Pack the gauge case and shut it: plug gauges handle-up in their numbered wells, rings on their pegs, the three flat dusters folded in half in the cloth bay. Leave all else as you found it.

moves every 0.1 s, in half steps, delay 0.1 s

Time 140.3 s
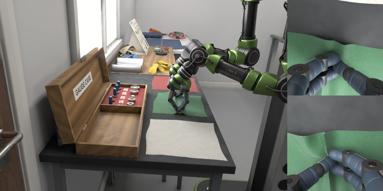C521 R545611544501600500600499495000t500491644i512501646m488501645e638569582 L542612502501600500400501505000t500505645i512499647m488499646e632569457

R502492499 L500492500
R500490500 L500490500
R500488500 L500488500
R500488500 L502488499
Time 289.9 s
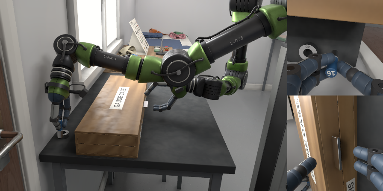C521 R512597486415553504553585497053t500464645i512534646m488535647e618592554 L437595429491600500495500400002t500510644i512491646m488490647e529550441

L518454504500508500500
L524448506502512499500
L531442506502514499500
L539440508500516500500
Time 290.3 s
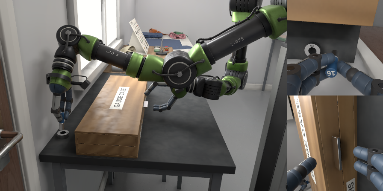C521 R512597486415553504553585497053t500464645i512534646m488535647e618592554 L440588429491600501491500400002t500510644i512491646m488490647e530552441

L548444510500518500500
L554458511500520500500
L557470512500526500500
L566482514500532500500t500489495m500514494
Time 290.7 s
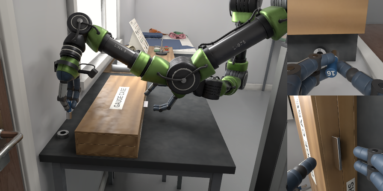C521 R512597486415553504553585497053t500464645i512534646m488535647e618592554 L447579431491600502480500402002t500510644i512491646m488490647e536559441

L578490515499536498500
L591494517499540498500
L601496521499542498500
L607496522500544500500
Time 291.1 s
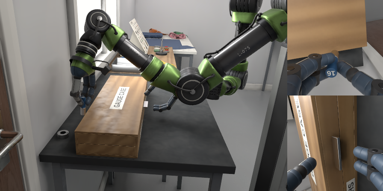C521 R512597486415553504553585497053t500464645i512534646m488535647e618592554 L458577433492600503463500407002t500510644i512491646m488490647e543566441

L607498522500544500500
L608498519499542498500
L606500518501540498500
L605500516501536498500
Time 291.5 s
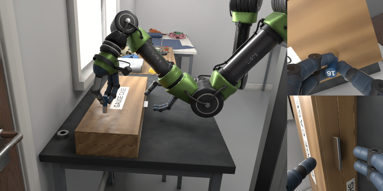C521 R512597486415553504553585497053t500464645i512534646m488535647e618592554 L474577437492600505442500419002t500510644i512491646m488490647e555576441

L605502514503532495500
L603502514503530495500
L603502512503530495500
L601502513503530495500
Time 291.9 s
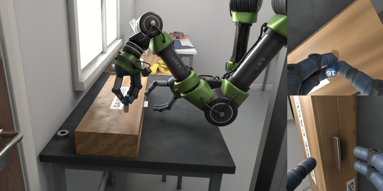C521 R512597486415553504553585497053t500464645i512534646m488535647e618592554 L491577440495600507428501431002t500510644i512491646m488490647e567583440

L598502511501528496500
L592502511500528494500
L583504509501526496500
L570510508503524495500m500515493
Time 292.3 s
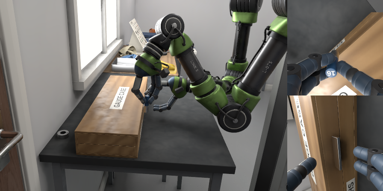C521 R512597486415553504553585497053t500464645i512534646m488535647e618592554 L507578442498600509417503444002t500510644i512491646m488490647e578587439

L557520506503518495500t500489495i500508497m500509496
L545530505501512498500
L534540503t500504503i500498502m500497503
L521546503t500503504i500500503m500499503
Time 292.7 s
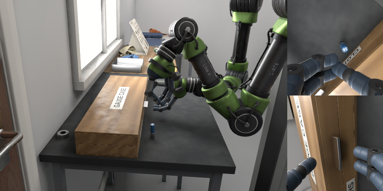C521 R512597486415553504553585497053t500464645i512534646m488535647e618592554 L517580443502600510412506454000t500503642i512496644m488497644e586590438

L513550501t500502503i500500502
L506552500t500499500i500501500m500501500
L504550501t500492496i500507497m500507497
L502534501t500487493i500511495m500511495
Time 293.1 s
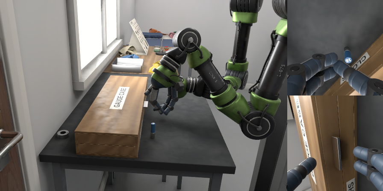C521 R512597486415553504553585497053t500464645i512534646m488535647e618592553 L520588443502600510411506455000t500506645i512495647m488495647e596592437

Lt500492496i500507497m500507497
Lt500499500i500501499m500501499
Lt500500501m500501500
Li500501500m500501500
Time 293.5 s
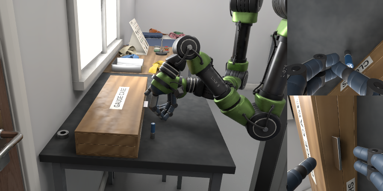C521 R512597486415553504553585497053t500464645i512534646m488535647e618592553 L520593444502600510411506455000t500504644i512497646m488497646e599592436

L502492499t500506501i500495501m500495501
L500484500t500519501i500482501m500483501
L498474501t500522501i500473500m500473500
L498466501t500525500
L492460500i500483500m500483500
